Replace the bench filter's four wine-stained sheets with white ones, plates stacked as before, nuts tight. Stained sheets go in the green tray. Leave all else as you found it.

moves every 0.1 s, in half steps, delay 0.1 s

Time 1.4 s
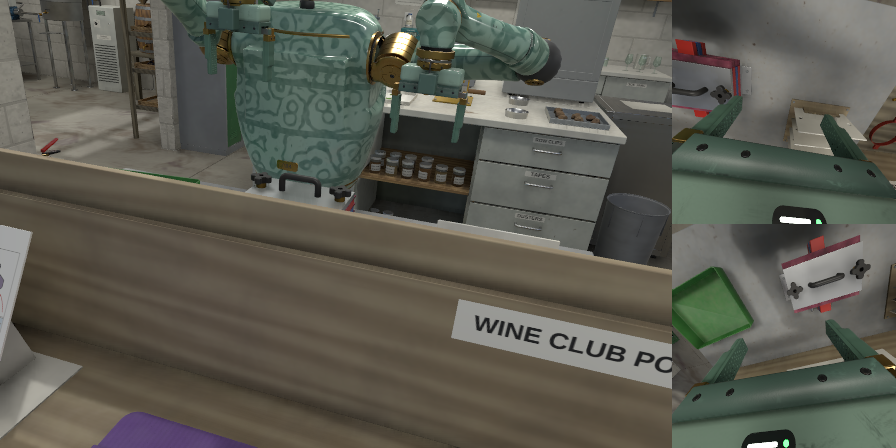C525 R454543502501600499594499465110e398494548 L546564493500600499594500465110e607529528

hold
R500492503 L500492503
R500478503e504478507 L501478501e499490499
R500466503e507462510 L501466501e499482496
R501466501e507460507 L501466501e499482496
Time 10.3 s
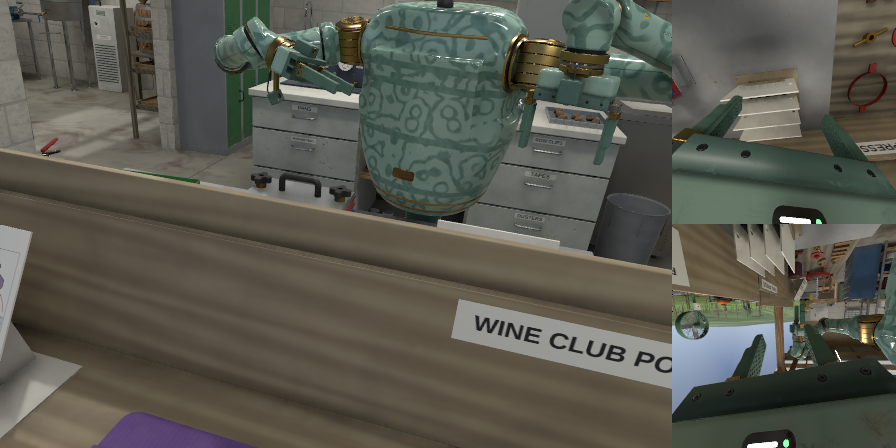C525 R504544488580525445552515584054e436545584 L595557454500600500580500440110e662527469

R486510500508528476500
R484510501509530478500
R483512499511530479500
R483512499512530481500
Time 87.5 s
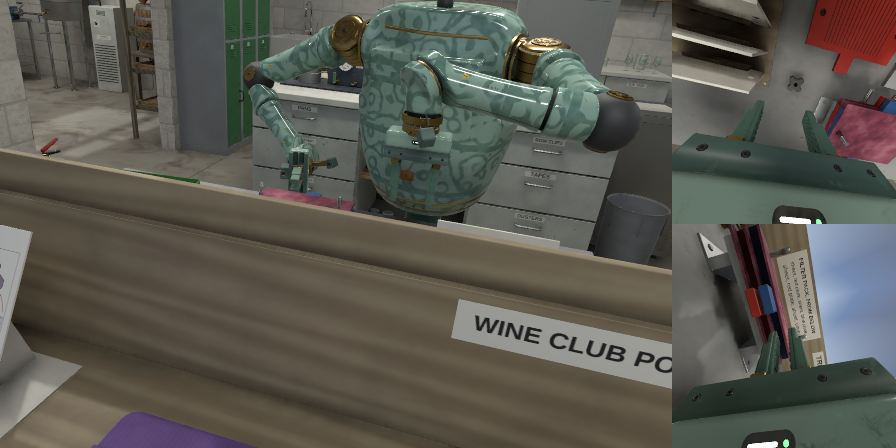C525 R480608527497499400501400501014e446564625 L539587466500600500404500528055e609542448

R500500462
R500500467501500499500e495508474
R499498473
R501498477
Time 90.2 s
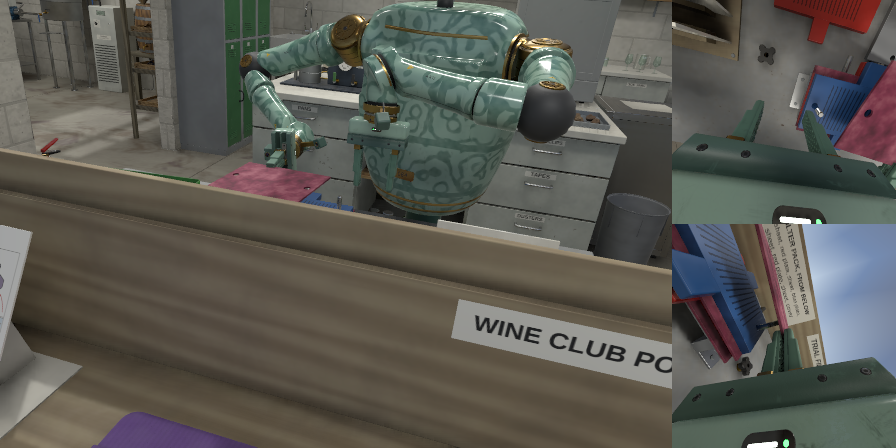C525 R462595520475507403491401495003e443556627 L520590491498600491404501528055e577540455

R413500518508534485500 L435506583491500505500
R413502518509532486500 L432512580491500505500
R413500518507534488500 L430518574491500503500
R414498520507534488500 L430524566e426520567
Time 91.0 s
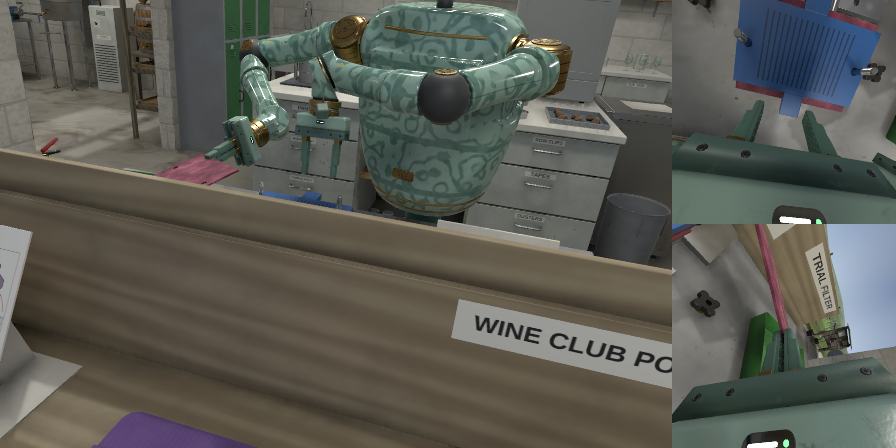C525 R428595528438526426469405493003e443549630 L494596518496598483404501528055e549542477

R416490521507534488500
R417490520509534486500 L500500500
R419490521509534486500e492490486
R419490521507534488500e491490481
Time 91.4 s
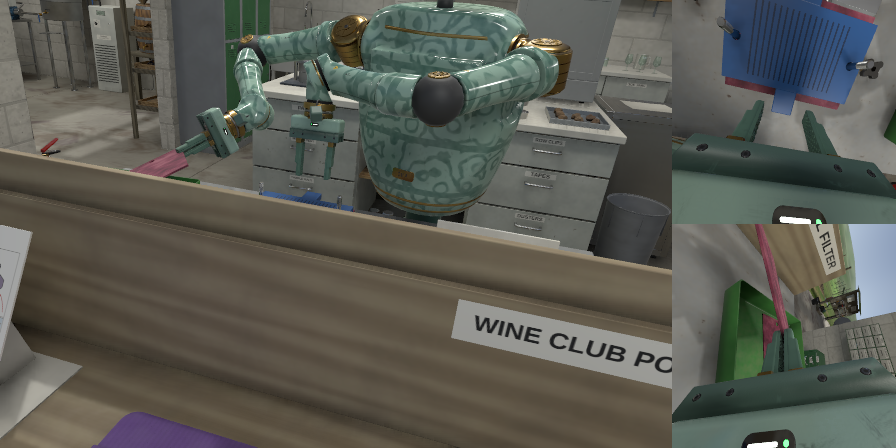C525 R408594533424538447457410497003e441546628 L492598519496599483404500528055e547543479

R420488523507532488500
R420488523507532488500
R421488521507534488500
R424488522507532488500
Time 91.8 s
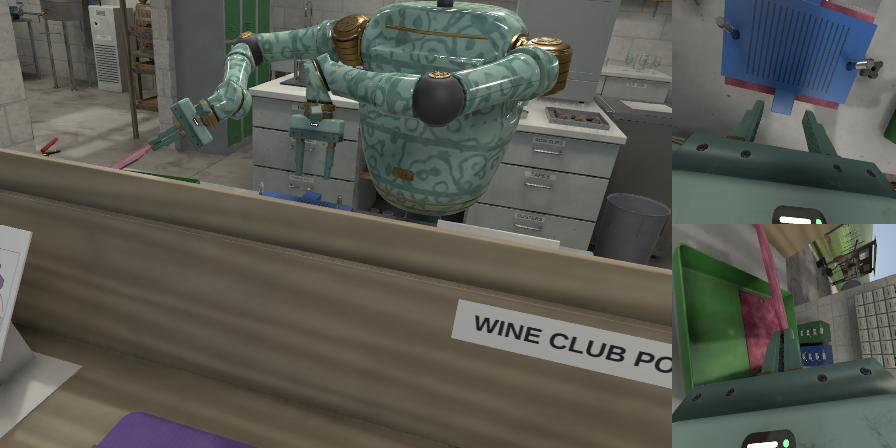C525 R391592538418549469448415504003e439545624 L492598519496599483404500528055e547543479

R433488519507528488500
R449490515506522492500
R466492510504516496500
R484496507
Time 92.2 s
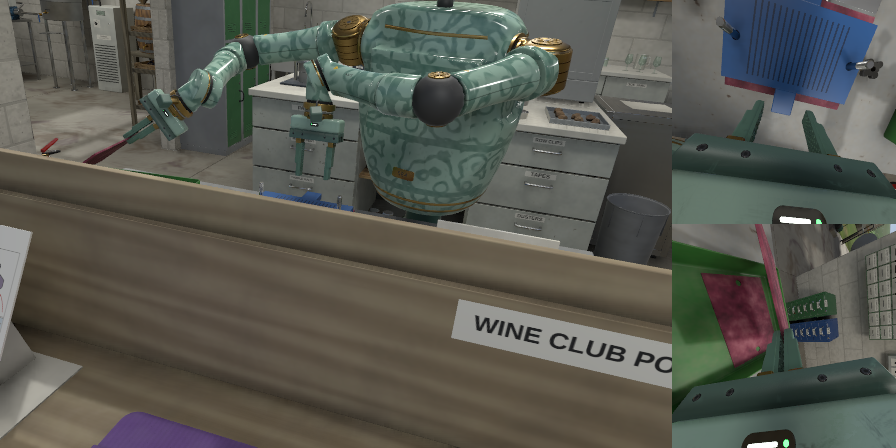C525 R378590542419557487442419510003e438546618 L492598519496599483404500528055e547543479

hold
R501498501
hold
R500500500 L500502500
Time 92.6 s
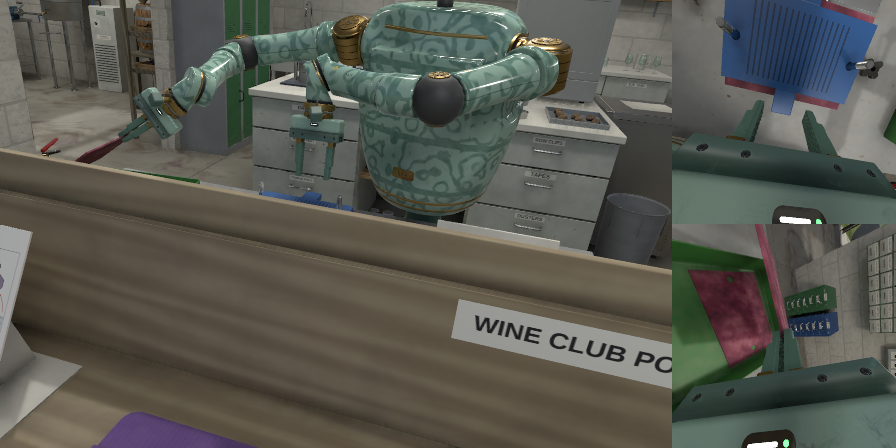C525 R377590542419557489442419511003e438546618 L492598519496599483404500528055e547543479

R500514503 L500518497500500503500
R501532507 L500534494
R501552507 L500542494
R501564504 L500544494501500501500
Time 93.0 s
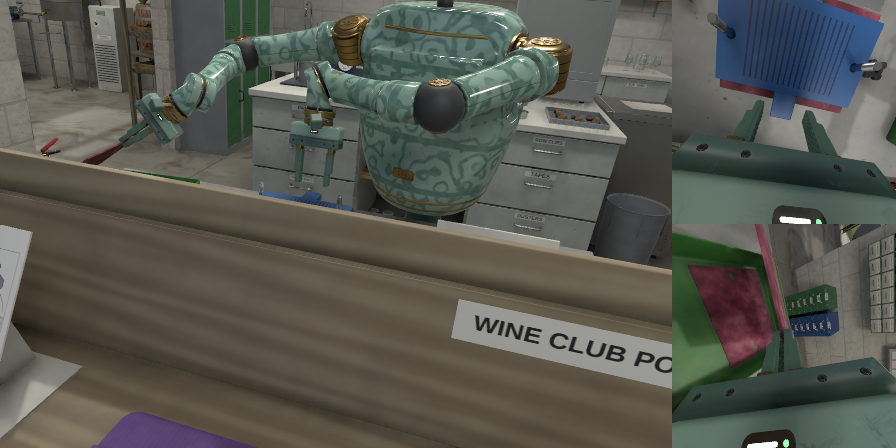C525 R377594543418557489442419511003e438547618 L492603518494598484404499528055e548546478

R501564501 L499538496
R503554500 L499530496500500500460
R501538501 L500518497500500500460
R501526501500500500540 L501506499499500501460
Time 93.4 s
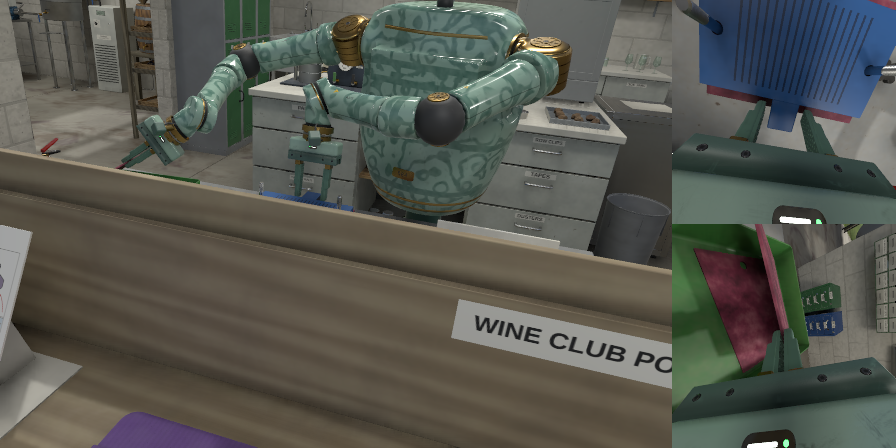C525 R376608543418557489442419511003e439552615 L491610517494599484404499528035e550553479

R501512501500500500540 L501502499499500501490
R501504499500500500540 L501502499501500501490
R500498500500500500540 L501502499501500501490
R500498500500500500540
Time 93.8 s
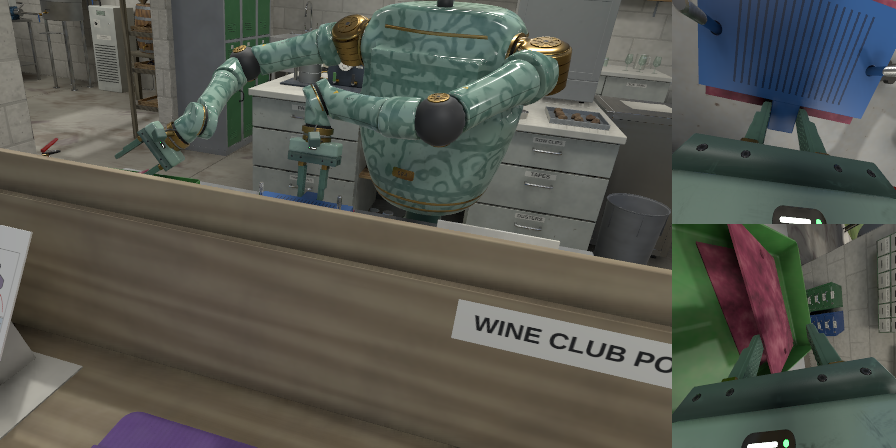C525 R376610544418557489442419511084e439553615 L491610517494599484404499528036e550553479

R500498500500500500526
hold
hold
R503498500 L501498501
L501480501
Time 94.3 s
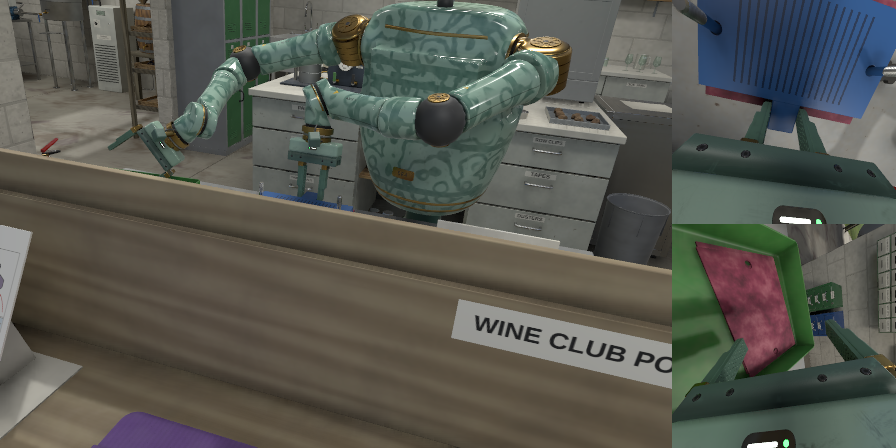C525 R376609544418557489442419511110e439553615 L491610517494599484404499528036e550553479

L500458500
L501434499e493460493
L501424501
L500430500
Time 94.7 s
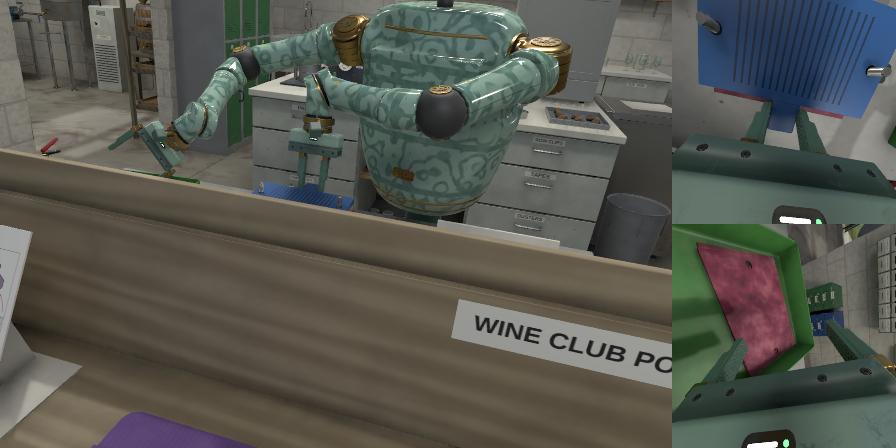C525 R377609543418557489442419511110e439553615 L491603517494599485404498528036e549548478

L500446500
L500472500
hold
hold
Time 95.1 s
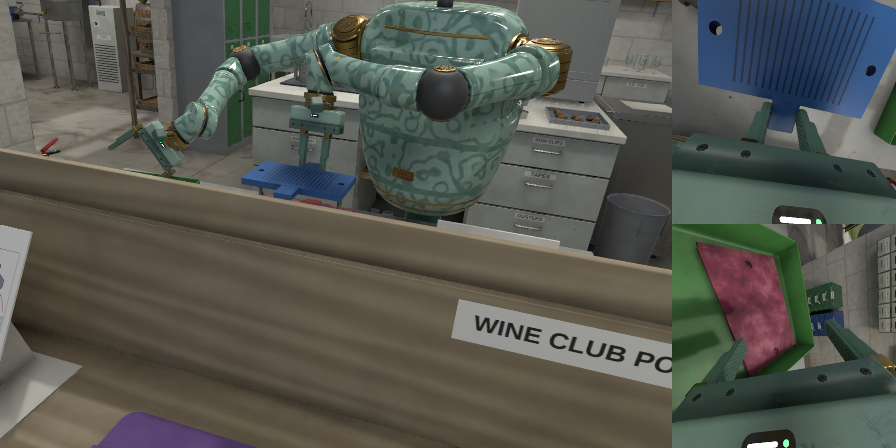C525 R377609543418557489442419511110e439553615 L491592517494599485404498528036e548540477

hold
R513482502 L505498482497500500500
R528468504499498501460 L510500458
R547464500497490506460 L514502427
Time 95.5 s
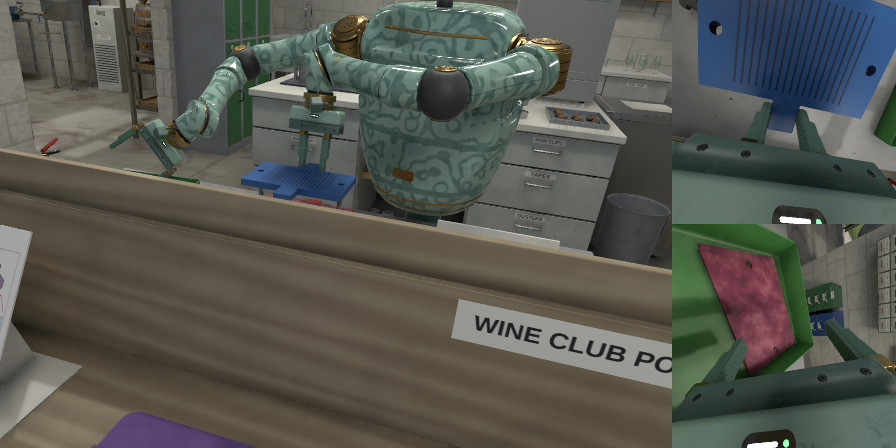C525 R379606544418557488442419511105e439552617 L492592513494599484404499528036e550540474

R564472495494478508460 L517504407
R574482494493470512460 L519504395
R579490494491466514460 L521504390e555522457
R581492493491466514478 L519504389
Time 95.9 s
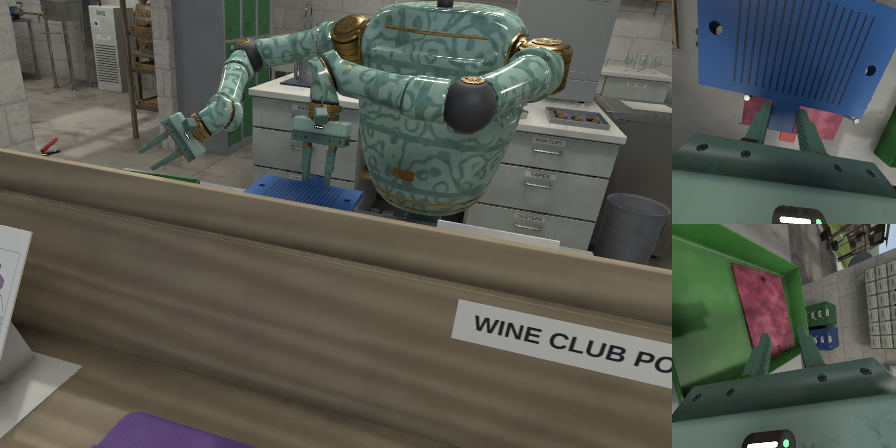C525 R394602542418549470448415504025e441548626 L495594492494599484404498528036e562544464

R581492490491466514500 L521506390497500497500
R582492489490464515500 L519504389
R585494489490464515500 L519506392
R590496487490464515500 L519522397
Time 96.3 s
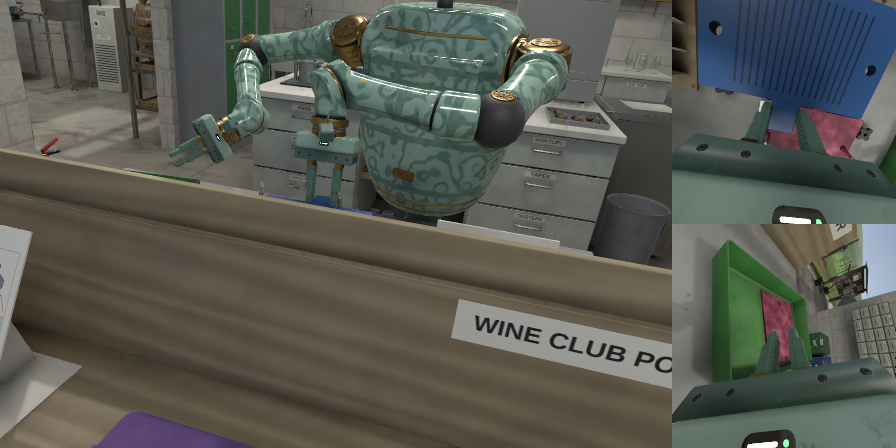C525 R411601540424538447457410497014e443546632 L499595469495599484404500528036e571547459

R590494485491464514500 L516544411
R590496485491464514500 L510574444
R591496486490464515500 L505596476
R591498486490464515500 L502598496
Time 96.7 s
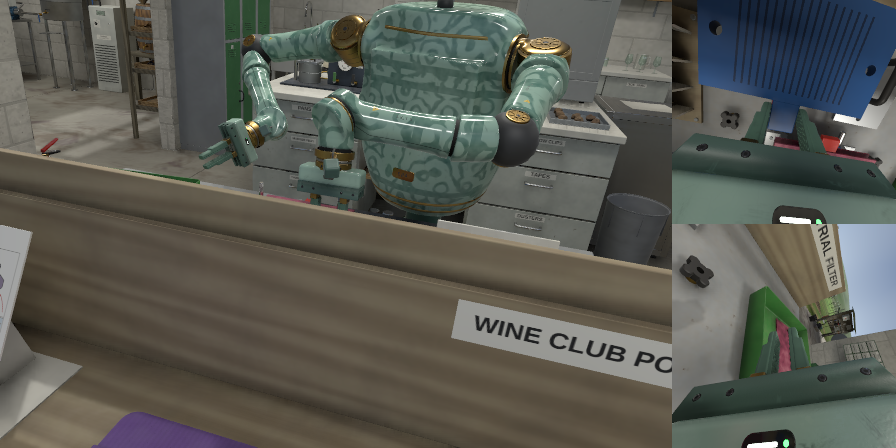C525 R430600536437526427468405494014e444547634 L501610456495599484404500528036e576557459

R594498486491464514500 L500584503
R592496487491466514500 L498560504
R594496486490464515500e500516492 L498540504
R592500487490464515500 L498526504
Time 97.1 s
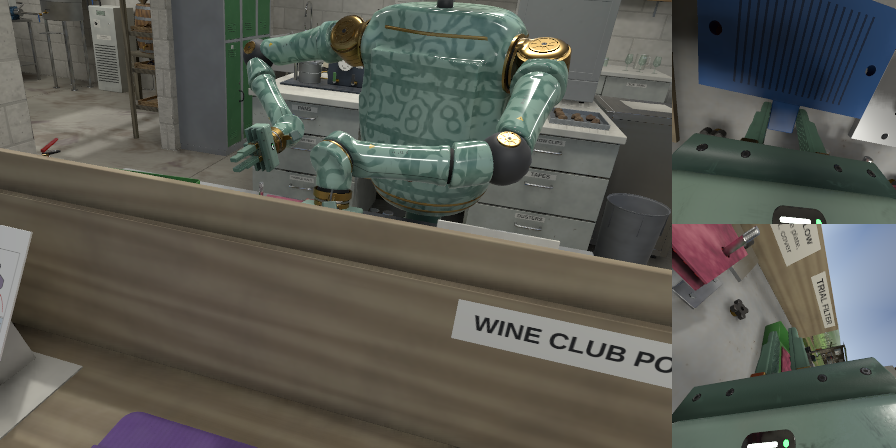C525 R449600533456515412480402493014e445550634 L501624455495599484404500528036e576564462

R591504486490464515500 L500520503500500500519
R588516486490464515500 L501512501
R585528483491464514500
R578542481492466515500
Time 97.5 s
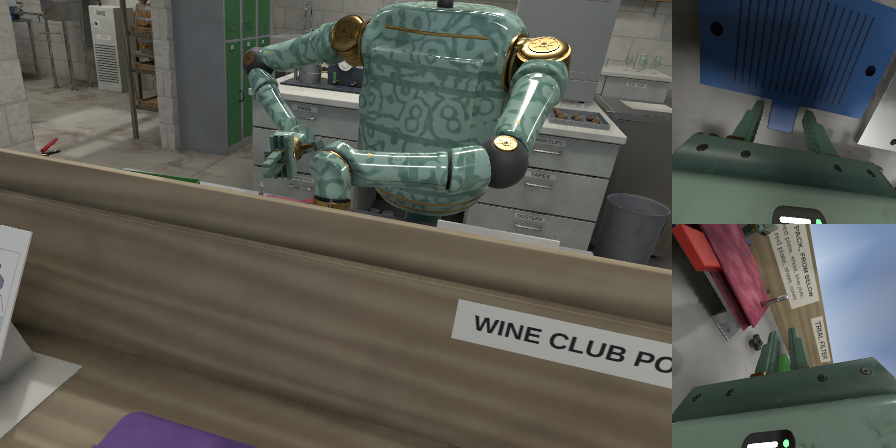C525 R466602531475506403491400496014e445555632 L501627456495599484404500528055e576565463

R571550483491468514500 L499496501
R553544486493476510500 L500478503
R536532491497484506500 L501454507
R519516496500492503500 L503424506501500499500
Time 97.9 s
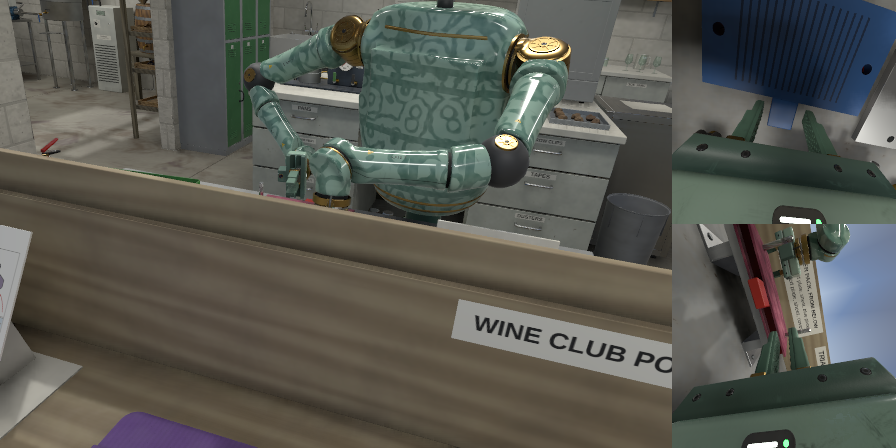C525 R479612527496500400500400500014e447566625 L501622456495599484404500528055e576564462

L503404503504500499500
L506388500507500499500
R500500500 L516388502510500496500
L545402510513498496500
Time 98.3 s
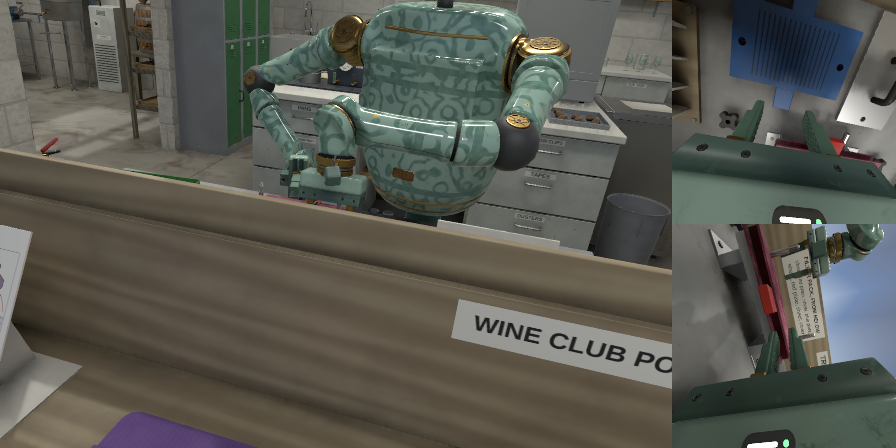C525 R480613527497500400501400500014e447566624 L502601457496599488404500528055e577552457

L576424519513500496500
L600452525510500496500
L609472529510500496500
L611484531510500496500
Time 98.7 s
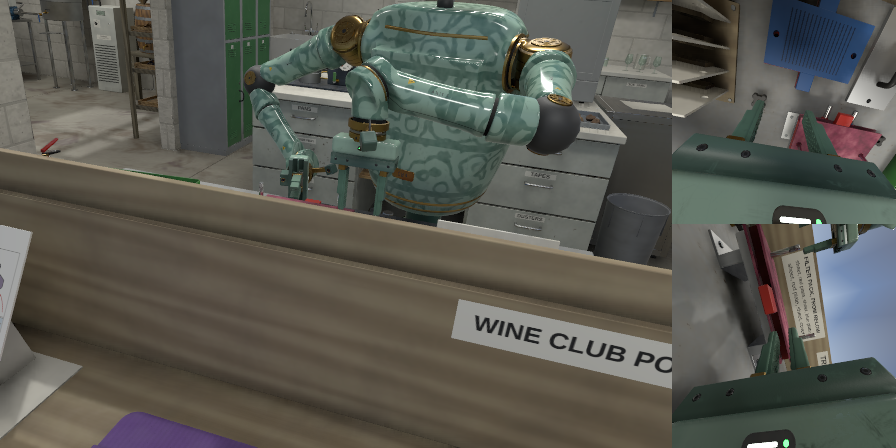C525 R480613527497500400501400500014e447566624 L521590461498600495404499528055e593544450

L602486527510500496500
L581490522
L553492516506500497500
L528496509
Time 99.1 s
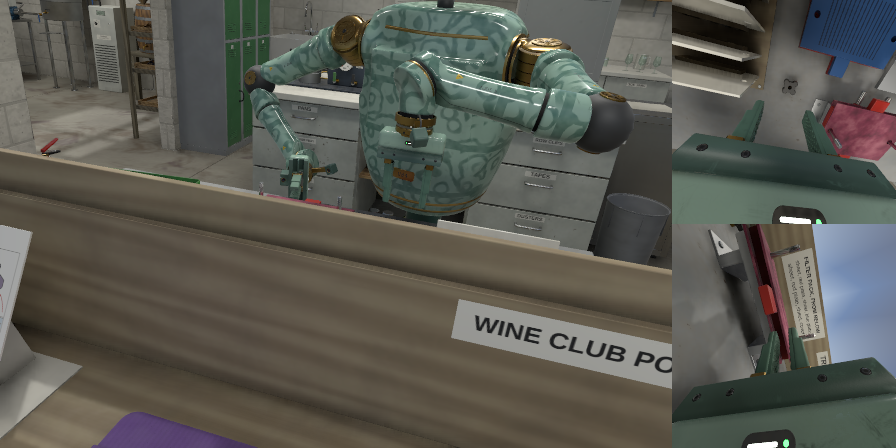C525 R480613527497500400501400500014e447566624 L538588466499600499404499528055e608542448

hold
hold
hold
R500498486
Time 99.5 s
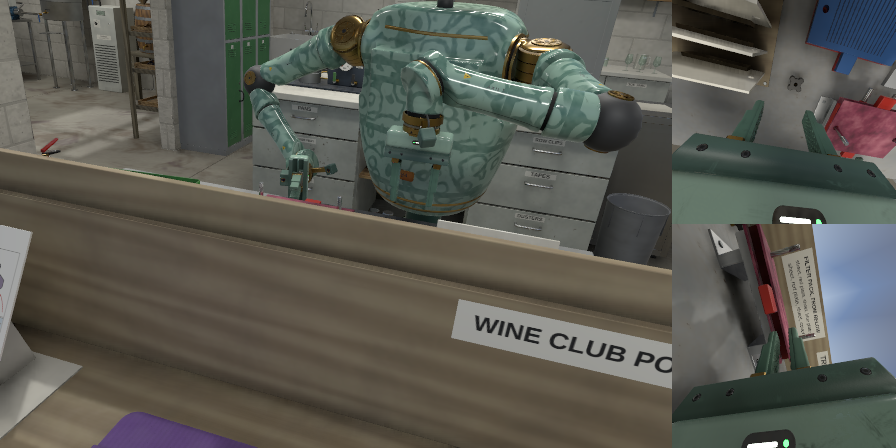C525 R480613527497500400501400500014e447566624 L539588466500600500404500528055e609542448

R500498470
R498498463e497510473
R500500467
R501500472
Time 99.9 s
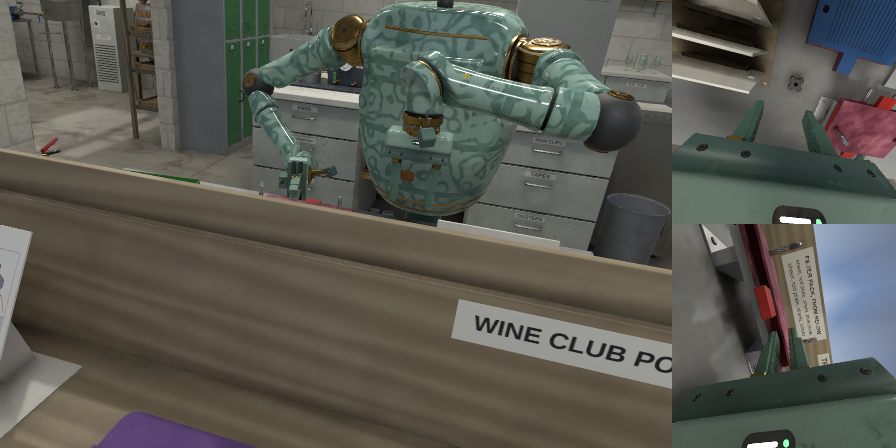C525 R480613521497500400501400500014e447568621 L539587466500600500404500528055e609542448

R501500477
R499498487
hold
R500498500
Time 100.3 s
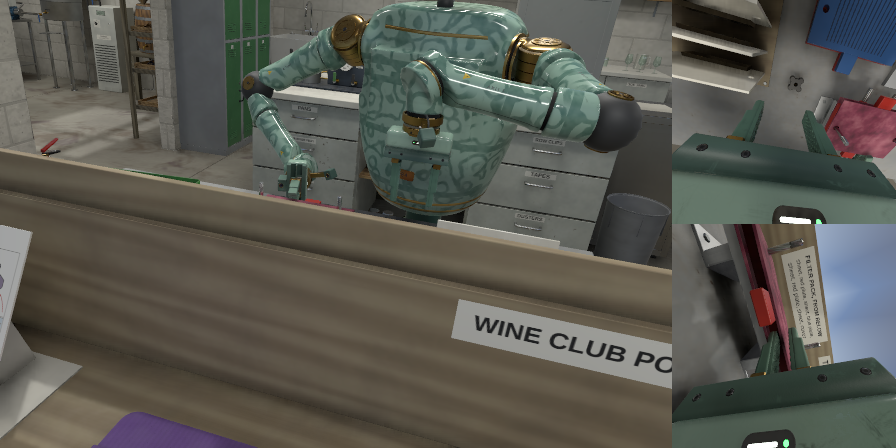C525 R480613517497500400501400500014e446570618 L539588466500600500404500528055e609542448

R501500501501500501486
hold
hold
R500498500
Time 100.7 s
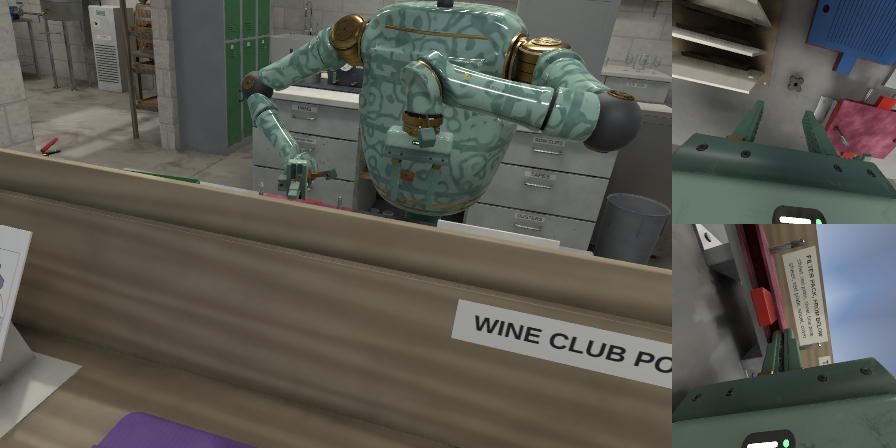C525 R480613517497501400501400499003e446570618 L539588466500600500404500528055e609542448

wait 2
R500496500
R501478501
R501458501
R503438500
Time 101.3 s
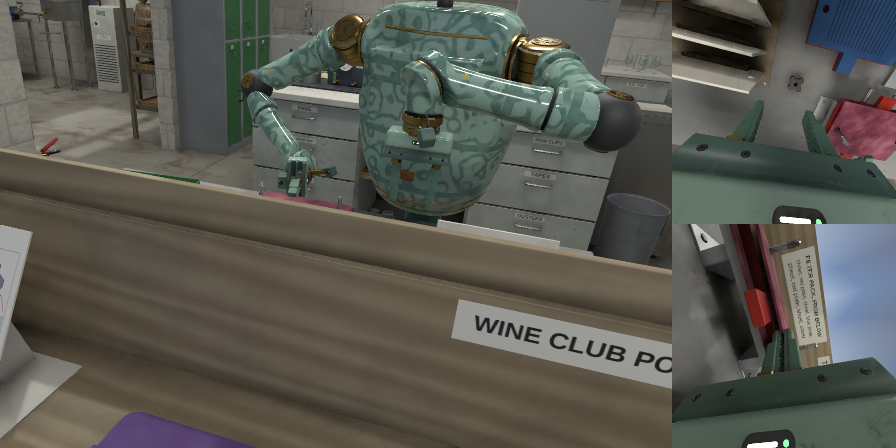C525 R480609517497501400501400499003e446567619 L539588466500600500404500528055e609542448

R500426500 L498500504
R500434500 L490500515
R499452501497500500500 L475502532497500500500
R486474502499506499500 L459504552493500501500
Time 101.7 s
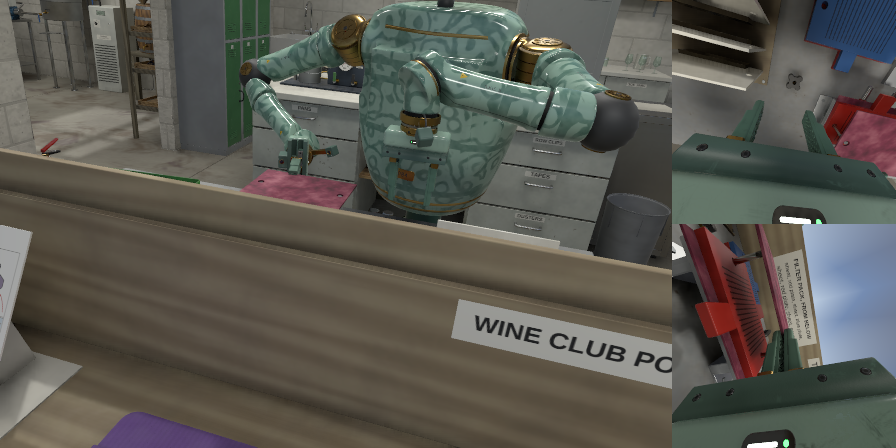C525 R480596517497501400501400499003e444561623 L537588469500600499404500528055e606541448

R467492506502512496500 L445504570491500503500e422502507
R446498510505520490500 L438504580491500503500e406500514
R430500513505526487500 L434506584491500503500e397494522
R420500517507532488500 L434504584491500503500e399492529
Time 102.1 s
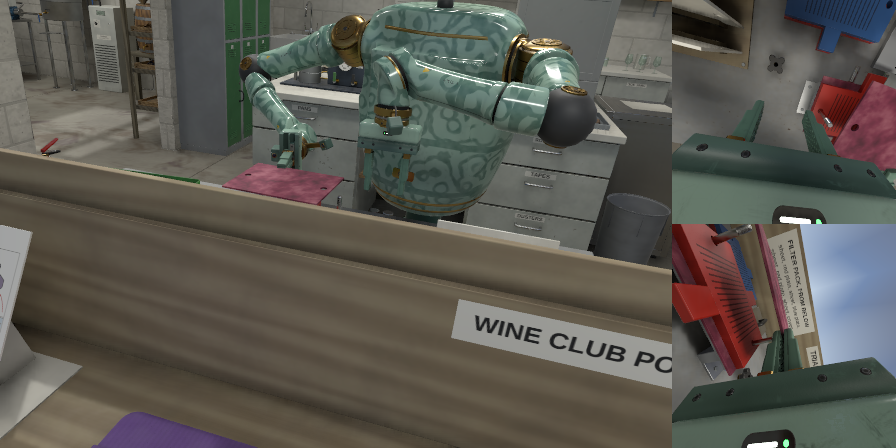C525 R469595519484504401495400496003e444558626 L524589485498600493404500528055e587541451

R415502517509534486500 L435504586491500503500
R415502517509534486500 L435506586491500505500
R413500518506534486500 L432510583491500505500
R416500518506534486500 L431518578493500504500
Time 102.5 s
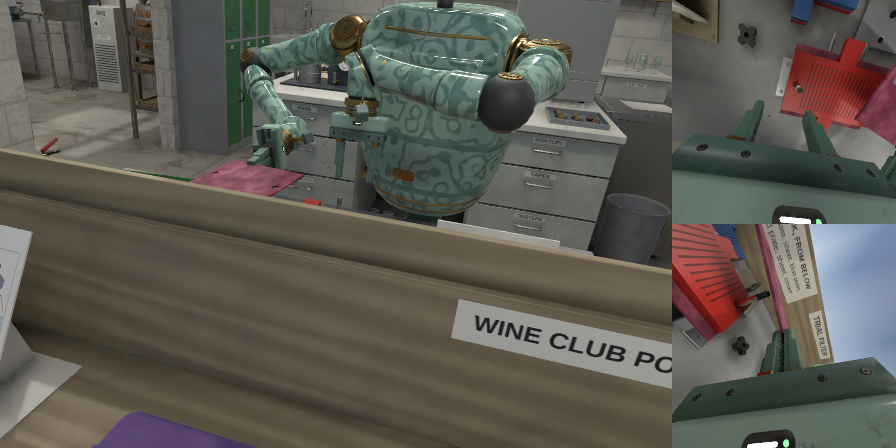C525 R451595522461513409483402493003e443554629 L510591503496599487404500528055e566539461

R414500520507534488500 L430528574494500503500e417520569
R416498518509532486500 L433540563496500501500e431534567
R416496518509532486500 L437544550e448542562
R416496518507534488500 L452540534e466538546
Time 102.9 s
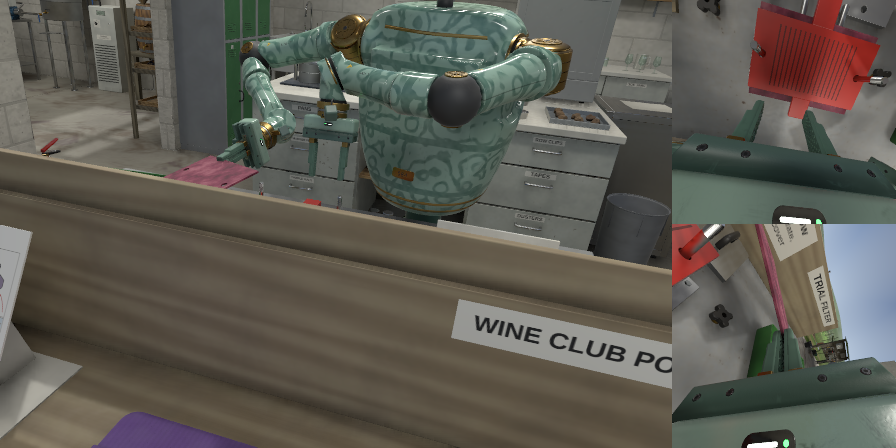C525 R433595527442523422471404492003e443550630 L496598517496598483404501528055e550544475

R417494520507534488500 L468528519
R419492521509532486500 L486516508
R417490520509534486500
R419490521507534488500
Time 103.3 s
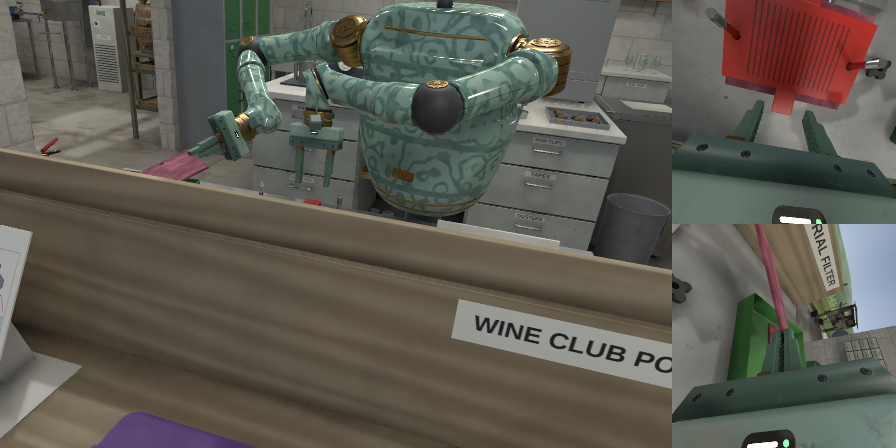C525 R415594531428534440460408495003e442547630 L492602519496599483404501528055e548547479

R419488521507534488500e492488486
R419488521507534488500
R421486521509534486500
R421488521509532486500
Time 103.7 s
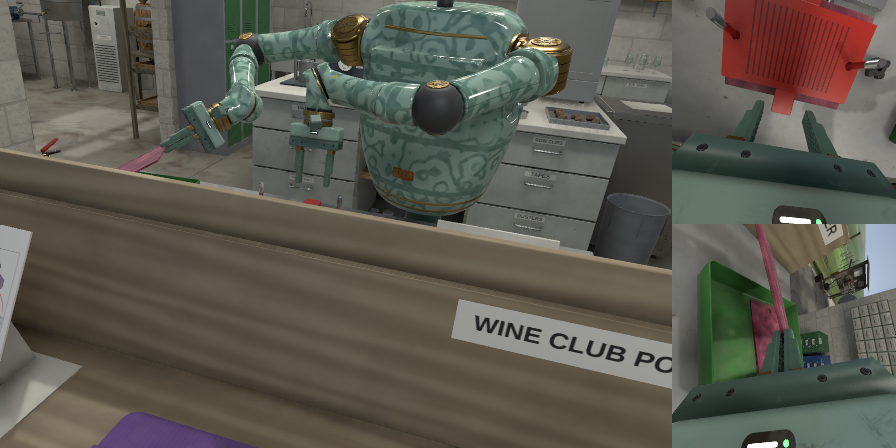C525 R398592536420545461451413501003e440545626 L492602519496599483404500528055e548547479

R421486521507532488500
R426488523509532489500
R434486518507528490500
R450490514504522493500
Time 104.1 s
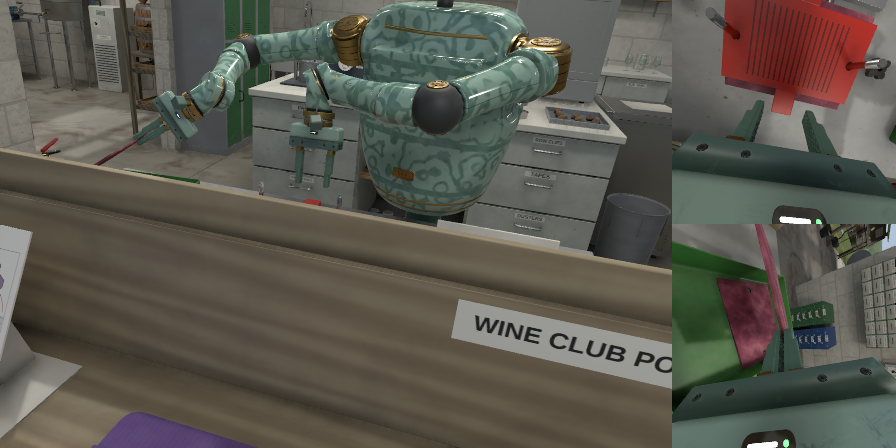C525 R383589540418555482443418508003e438546620 L492602519496599483404500528055e548547479

R466492510503514494500
R484496507501506499500
R497496503
hold
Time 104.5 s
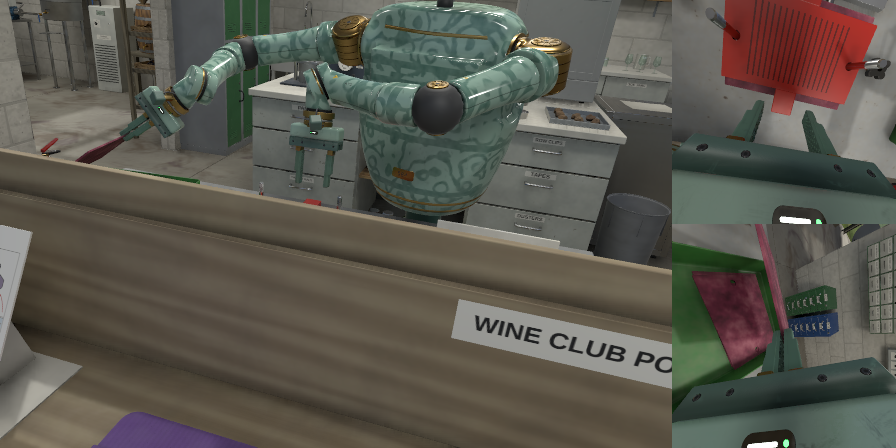C525 R378589542419557488442419511003e438546618 L492602519496599483404500528055e548547479

hold
R500514503500502500500 L500518497500500503500
R498532504 L500536494
R498554504 L499546493
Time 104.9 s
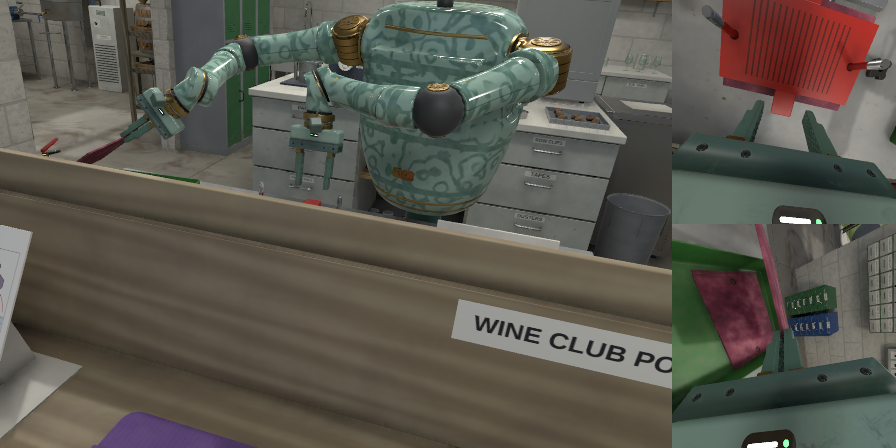C525 R378592542419557489442419511003e438547618 L492606519495598483404499528055e549550479

R500566503 L499544493501502501500
R501564501 L499538496
R503552500 L499532496501500501460
R503538500 L500518497499500501460
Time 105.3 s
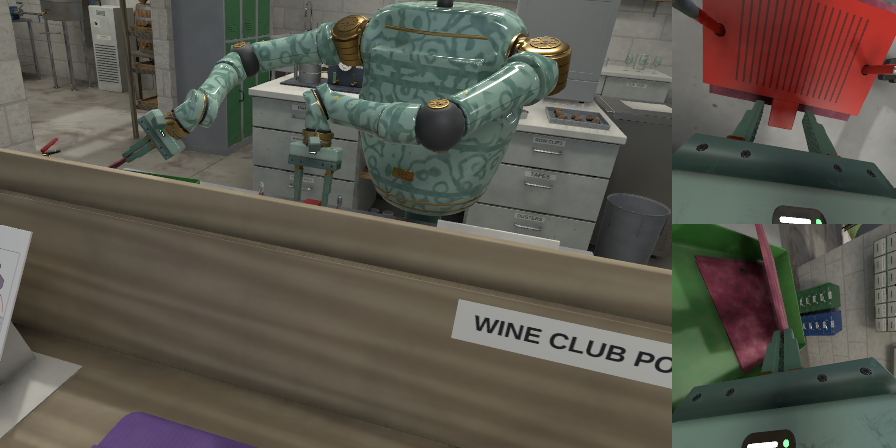C525 R377605543418557489442419511003e438552615 L491614517494599484404499528050e550556480

R501526501500500500540 L501506499499500501460
R501512501500500500540 L501500501500500500490
R501502499500500500540 L501500501500500500490
R501498499499500501540 L501500501500500500490
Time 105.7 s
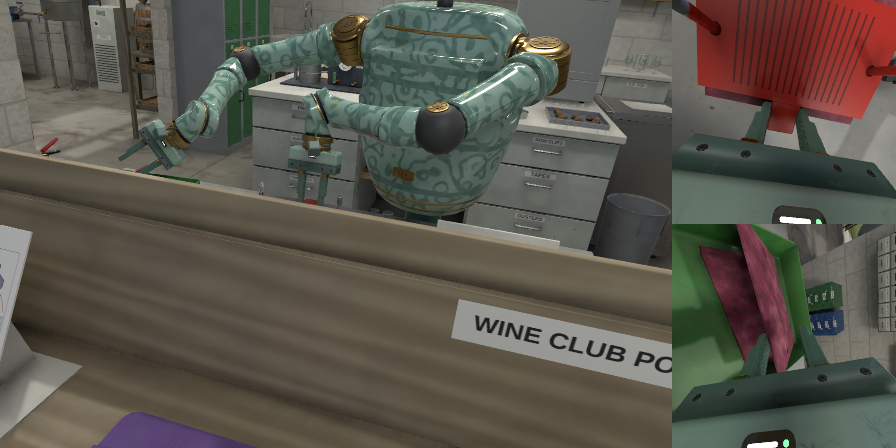C525 R378608543419557489442419511051e439553615 L491615517494599484404498528036e551557480

R500498500499500501540
R501498501500500500530
hold
hold
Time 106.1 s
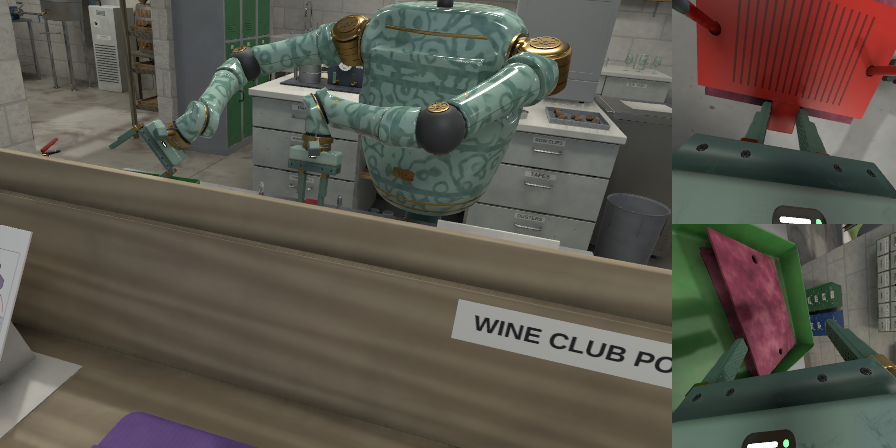C525 R378608543418557489442419511110e439553615 L491615517494599484404499528036e551557480

L500496500
L500482500
L501464499
L501444499
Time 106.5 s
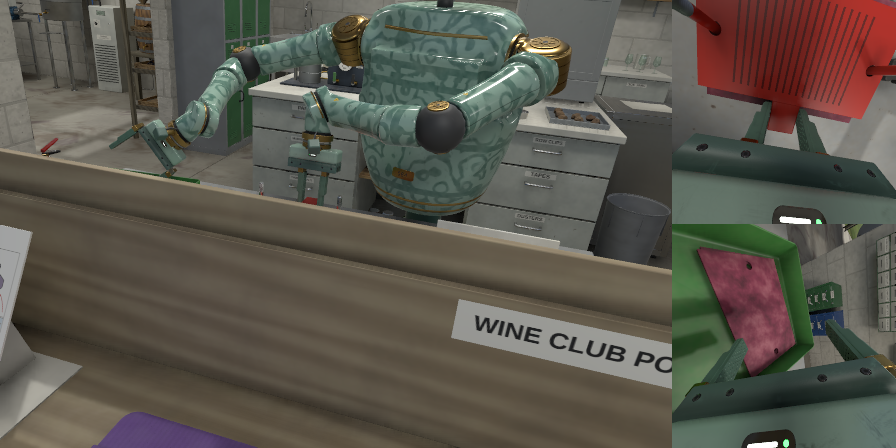C525 R378608543418557489442419511110e439553615 L491612517494599485404498528036e550555479

L500430500
L500426500
L500428500
L500442500e496464496
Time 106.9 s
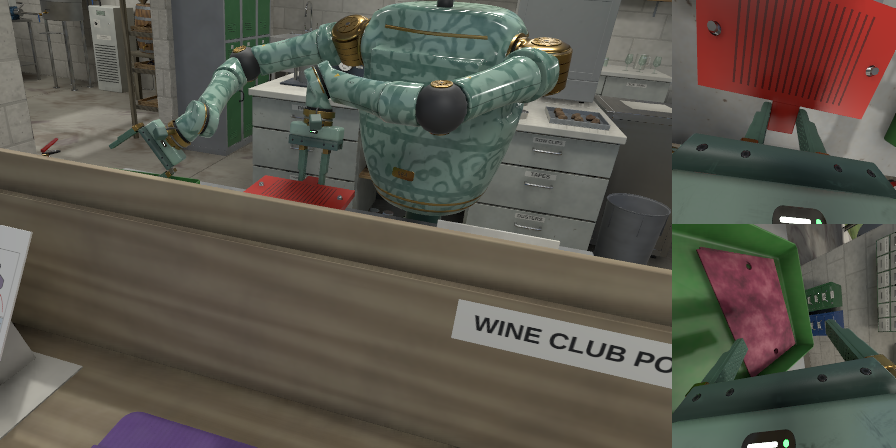C525 R378608543418557489442419511110e439553615 L491598517494599484404499528036e549544477

L500458500499500501500
L501478501
hold
hold
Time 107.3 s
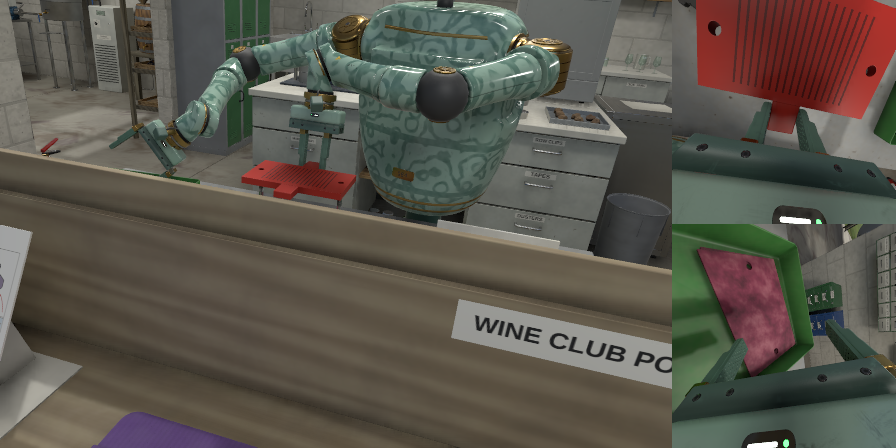C525 R378608543418557489442419511110e439553615 L491592517494599484404498528036e549541477

hold
R513482502 L503500480
R530466502499498501460 L508500459
R551464502498488504460 L515502431
R567476498497476508460 L517504413497500500500
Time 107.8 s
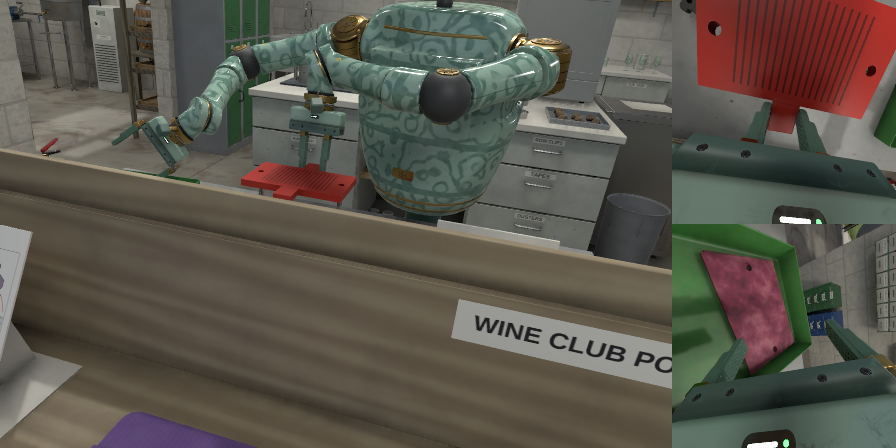C525 R382604543418556487443419511090e439551618 L492593512494599485404498529036e553542472

R575486495494468511460 L517504399
R581492493493464512460 L518504396
R584494493493462512484 L519504392499498499500
R584496493493462512500 L519504392e551520469
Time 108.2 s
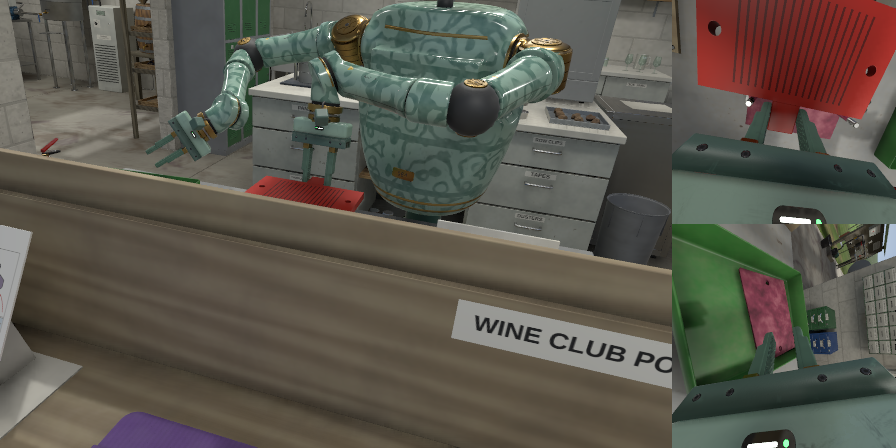C525 R397601541419548466448414501020e441547628 L495594490494599484404499529036e564545463

R580500491493462512500 L519504392
R578504490493462512500 L519506395496500498500
R577506491493462512500 L517516399
R577508491493462512500 L516532406
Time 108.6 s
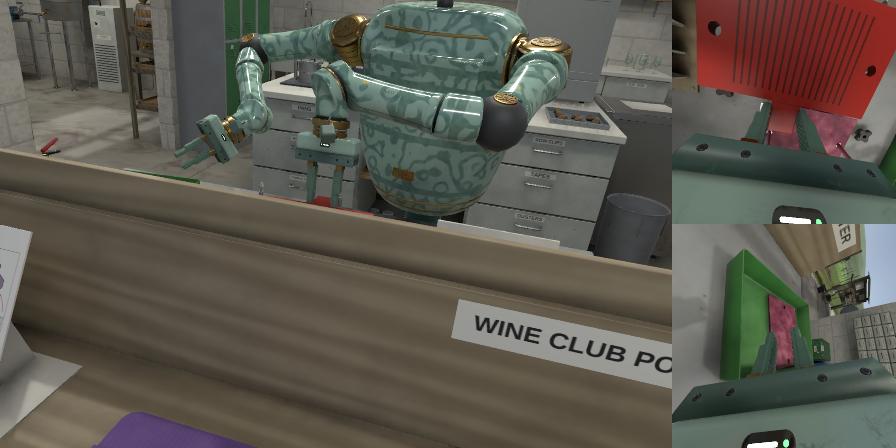C525 R414601539428539443457410492020e443545633 L499596468495599484404500528036e573549458

R575512493493462512500 L512562434
R575514493493462512500 L507586466
R575514493493462512500 L503590492
R575512493493462512500 L501576501
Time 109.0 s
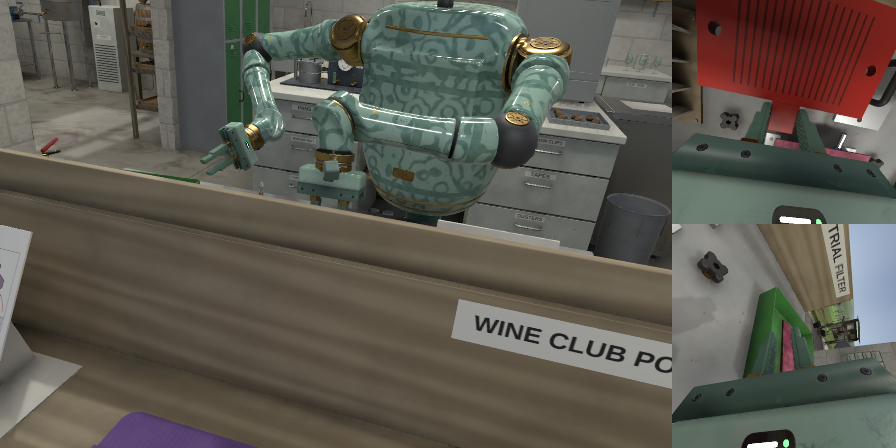C525 R430604537443530424469406486020e445546636 L501610455496599484404500528036e576559460

R577512491491462514500 L498556504
R577512491491462514500 L498536504
R575514490494462514500 L498524504
R580516488494462514500e496516487 L500520503500500500519
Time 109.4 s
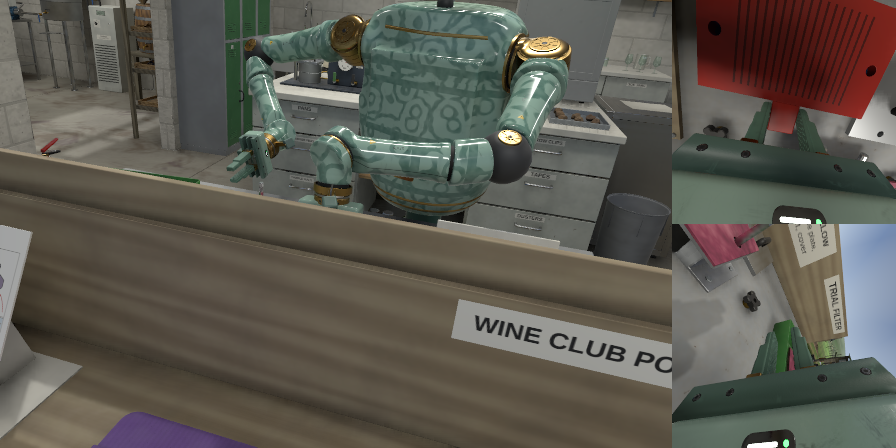C525 R446607535463521409482403485020e446549636 L501621455495599484404500528036e576564462

R591520483493464512500
R600524478493468510500 L500502500
R606528475495472510500
R601528474495474510500 L501496501
